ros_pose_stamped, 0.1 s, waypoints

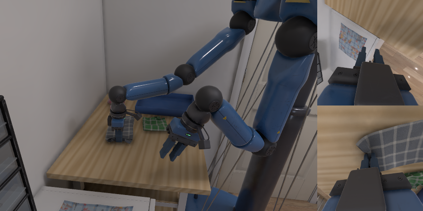R 621 34 14, 0 -5 -100, 5 -100 5, 9. L 420 299 151, 43 0 -90, -89 -17 -43, 26. Base. Camera 480 828 583, -3 -90 -44, -100 0 6
right_pose: {position: {x: 0.6213, y: 0.0340, z: 0.0138}, orientation: {x: 0.999, y: 0.025, z: 0.001, w: 0.024}}
right_gripper: {position: 0.0087}
left_pose: {position: {x: 0.4200, y: 0.2987, z: 0.1511}, orientation: {x: -0.745, y: 0.629, z: -0.171, w: 0.142}}
left_gripper: {position: 0.0260}
base: {forward: 0.0000, left: 0.0000, turn_left: 0.000}

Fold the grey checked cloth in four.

right_pose: {position: {x: 0.6219, y: 0.0317, z: 0.0155}, orientation: {x: 0.999, y: 0.027, z: 0.001, w: 0.024}}
right_gripper: {position: 0.0072}
left_pose: {position: {x: 0.4203, y: 0.2985, z: 0.1515}, orientation: {x: -0.745, y: 0.629, z: -0.171, w: 0.142}}
base: {forward: -0.0001, left: 0.0000, turn_left: 0.000}
